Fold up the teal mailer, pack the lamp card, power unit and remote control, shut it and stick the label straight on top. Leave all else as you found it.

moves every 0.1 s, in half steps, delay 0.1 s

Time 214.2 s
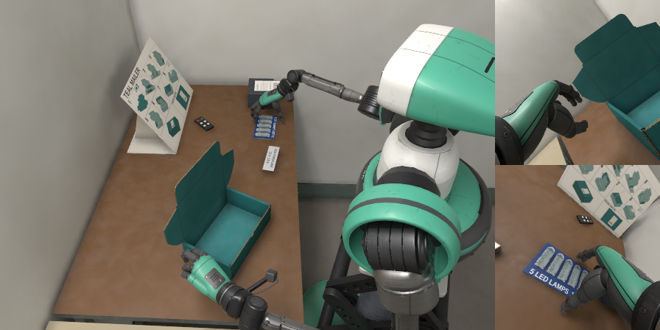C545 R515748566500600501401500514096t515490624i524602625m506604625r490540566l478539559e597689507 L462721380447570549551572452039t515480624i524426625m507426626r490460566l479461560e577714321

R496514504499500501500
R499518501
R500518500
R500512500
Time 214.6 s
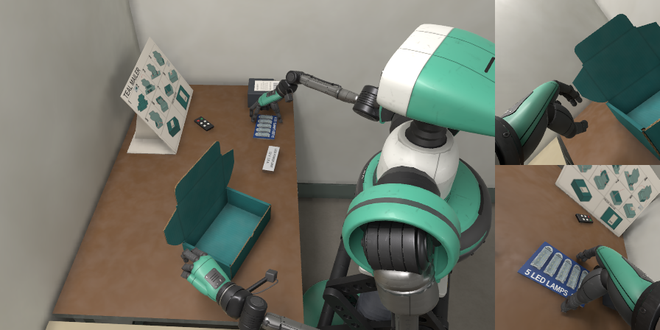C545 R514752567499600499401499514096t515490624i524602626m506604625r490540566l478539559e594689507 L462721380447570549551572452039t515480624i524426625m507426626r490460566l479461560e577714321

hold
hold
R501500499
hold
hold
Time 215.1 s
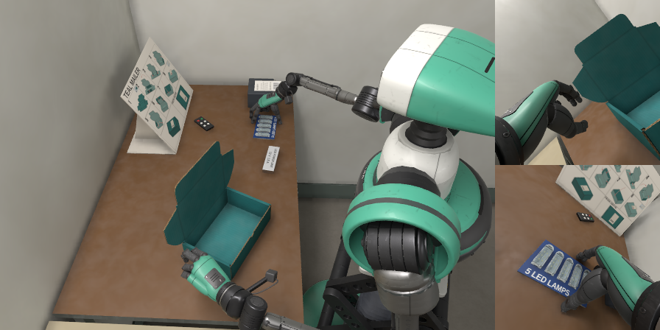C545 R514753567499600500401499514096t515490624i524602626m506604625r490540566l478539559e594689506 L462721380447570549551572452039t515480624i524426625m507426626r490460566l479461560e577714321

Rt500505501i500499500m500497500
R504498502i500497500m500495500
R508498500499502499500i500498500m500495500
R513498499499506499500i500501499
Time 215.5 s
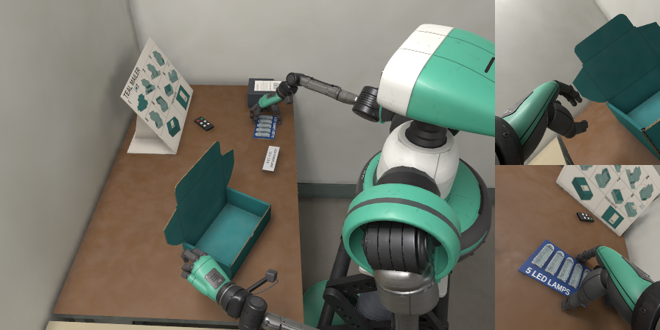C545 R515753567499600499401500515089t515495625i523596627m506600625r490540566l478539559e595689506 L461721380447570549551572452039t515480624i524426625m507426626r490460566l479461560e577714321

R517500498500510500500i500503498m500498500
R521500496500514500500i500504498
R524500496500518500500t500506501i500505499m500496500
R527500496500520500500t501524502i500497501m500488500r500500498l501500498
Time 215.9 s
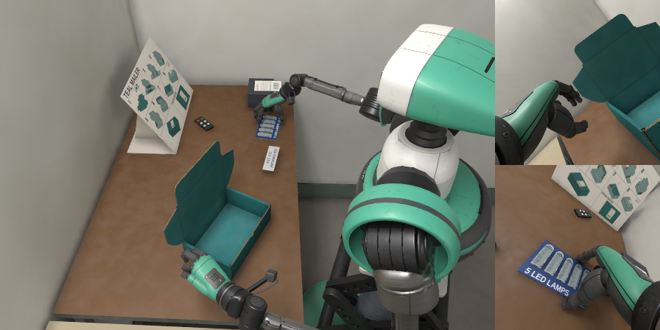C545 R519752567499600499403500524086t515496625i523596627m506598625r490540566l478539559e602691506 L462721380447570549551572452039t515480624i524426625m507426626r490460566l479461560e577714321

R528500495500522500500t502538499i500488502m500482499r500500497
R528500495499522499500t502530499m500484499l501501497
R528504495499524499500t501517500i499491501m500488500r500500497
R528510495499526499500t501503500i499500500m500496500r500500497l501500498
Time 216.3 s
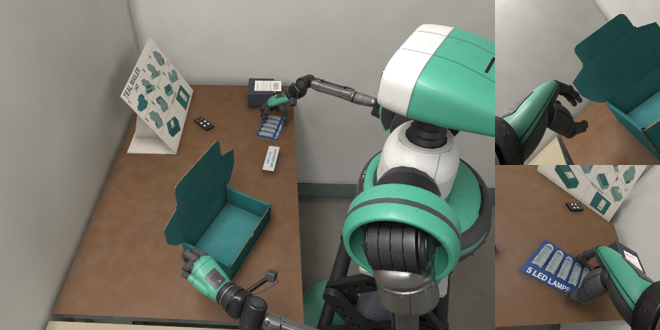C545 R524751566499600500408499539064t515513626i524593628m506592625r490540563l479540556e611691506 L462721380447570549551572452039t515480624i524426625m507426626r490460566l479461560e577714321

R527512493499528499500t500496499i500502498m500498500l500500498
R527512493497530497500t501494499i500503498m500499500r500500497l500500498
R527512493499532496500t501492499m500499500l500500498e530500494
R527512493499532496500t501492500i500503500m499500501r499501498l500501498
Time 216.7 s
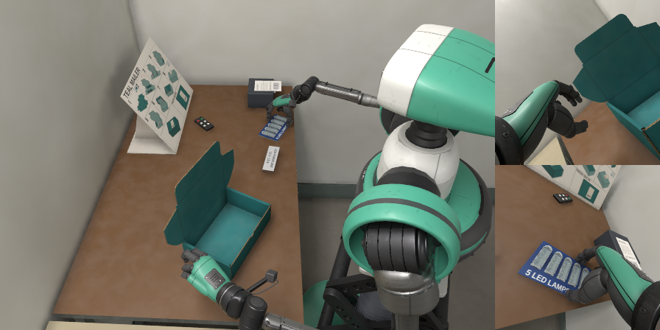C545 R528751564498600500418499557070t514509625i523595626m507593625r491540559l479540554e618692504 L462721380447570549551572452039t515480624i524426625m507426626r490460566l479461560e577714321

R526512492497532497500t501493500i500503500m499500501r499501500l500501500
R526512492497532497500t501495500r500501502l500500502
R524512493497530497500t500492499i500501499m499503500r500499508l501498507
R521512493497528497500t500492499m498503501r500499507
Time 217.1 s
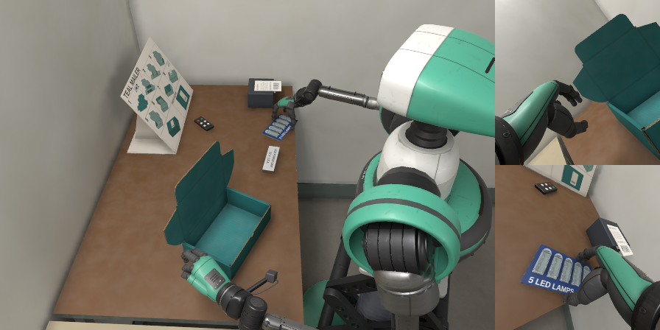C545 R532751563498600501432498573082t515501625i523598626m508597625r490541562l479540556e622693502 L462721380447570549551572452039t515480624i524426625m507426626r490460566l479461560e577714321

R520510492496530496500t500494499l500499504
R519510493496532496500
R517510492496534496500m498498501
R517512489497536497500m498496501
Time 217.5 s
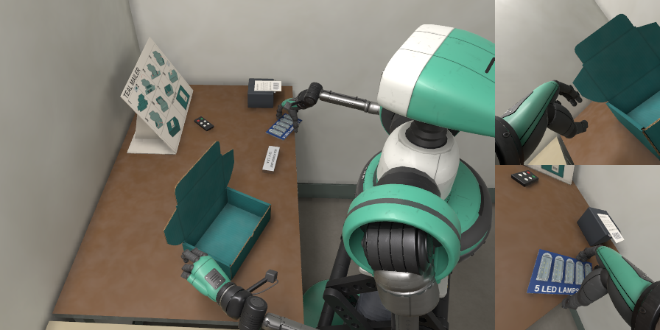C545 R535751561498600501448498586091t515495624i523598625m507603625r490540566l479539560e623696498 L462721380447570549551572452039t515480624i524426625m507426626r490460566l479461560e577714321

R516512490496536496500
R514510489496534496500m498494501
R512510489496534496500m498493501
R512512489496534496500
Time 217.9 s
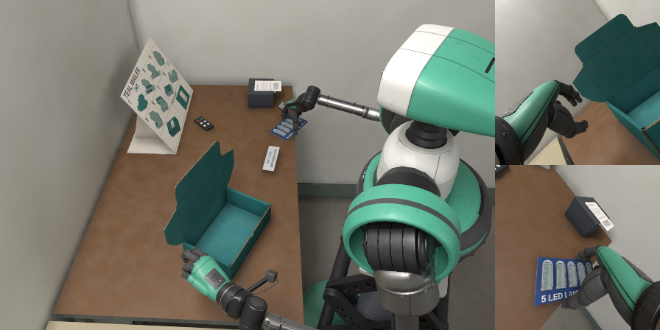C545 R538751560498600501470498595090t515495624i523598625m506602625r490540566l479539560e622700495 L462721380447570549551572452039t515480624i524426625m507426626r490460566l479461560e577714321

R510512490494532497500m498493501
R509512489494532497500m498493502
R509512489494532497500
R507512487494532497500m498493502
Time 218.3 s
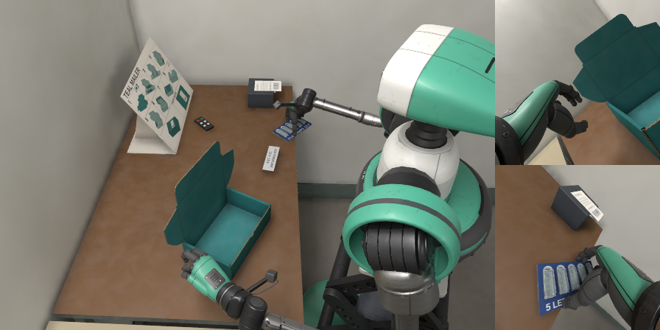C545 R539751558498600502492498600089t515495624i523598625m506600625r490540566l479539560e618703492 L462721380447570549551572452039t515480624i524426625m507426626r490460566l479461560e577714321

R506512489494532497500m498492501
R506512489494532497500
R505514487494532497500m499493501
R503512489496530498500m500495501
